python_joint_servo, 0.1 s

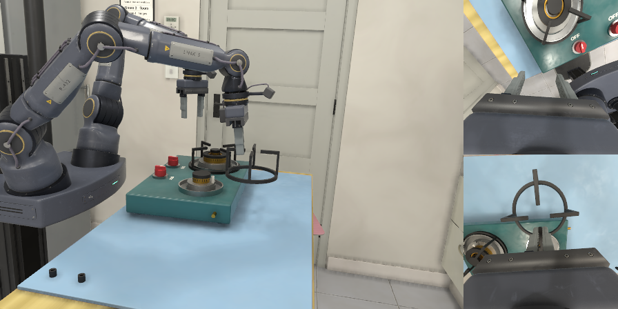R joints -18 49 8 58 -28 75 26, 606 -50 1051, 14 1 -99, 7 -100 0, 6. L joints -28 2 -25 106 -19 73 -22, 372 266 1089, 1 -1 -100, -51 -86 0, 64. Torso joints 530. Base. Camera 763 -989 1274, -18 95 -24, 98 20 5
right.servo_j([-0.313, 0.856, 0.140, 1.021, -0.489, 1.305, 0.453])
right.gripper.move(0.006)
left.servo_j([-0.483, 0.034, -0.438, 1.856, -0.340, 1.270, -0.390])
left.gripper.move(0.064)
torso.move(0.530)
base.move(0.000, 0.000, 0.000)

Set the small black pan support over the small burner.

right.servo_j([-0.283, 0.729, 0.197, 1.189, -0.489, 1.275, 0.277])
right.gripper.move(0.000)
left.servo_j([-0.481, 0.025, -0.439, 1.865, -0.356, 1.284, -0.370])
left.gripper.move(0.080)
